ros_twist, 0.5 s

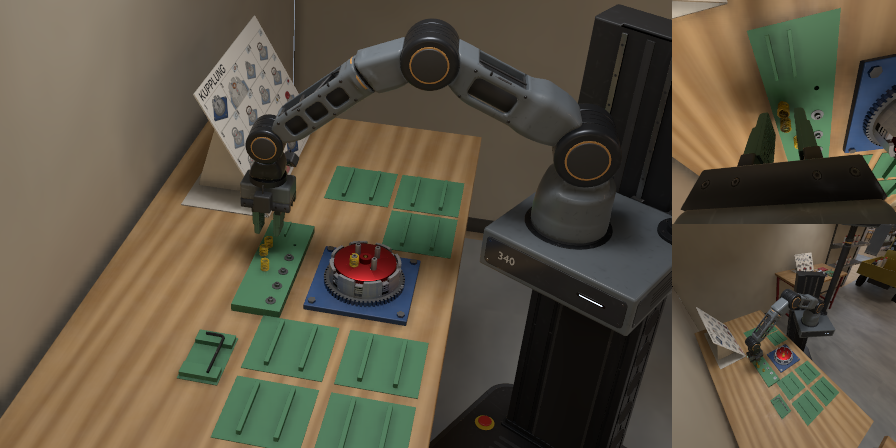R 372 -462 65, 0 1 -100, -49 87 1, 27. Base. Camera 1421 600 1088, -63 -54 -56, -67 74 4

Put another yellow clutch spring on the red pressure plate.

twist: {linear: {x: 0.005, y: 0.000, z: -0.049}, angular: {x: 0.00, y: 0.00, z: 0.00}}
gripper: {position: 0.027}
cmd_vel: {linear: {x: 0.000, y: 0.000}, angular: {z: 0.000}}
